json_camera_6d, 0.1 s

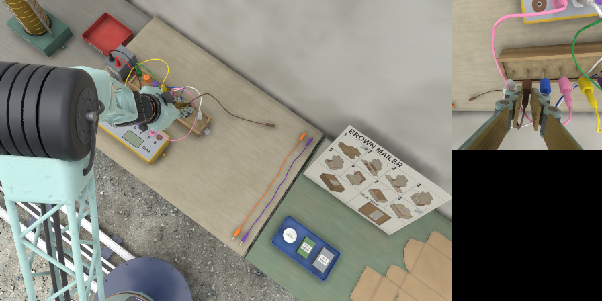R -149 -157 1200, 35 -13 93, -65 -75 14, 18. Camera 1282, 9 -26 -96
{"arm": {"position": [-0.149, -0.157, 1.200], "rotation": [-0.677, 0.648, 0.350, -0.646, -0.751, 0.141], "gripper": 0.018}}

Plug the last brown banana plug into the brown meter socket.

{"arm": {"position": [-0.151, -0.156, 1.194], "rotation": [-0.676, 0.648, 0.351, -0.646, -0.750, 0.140], "gripper": 0.026}}
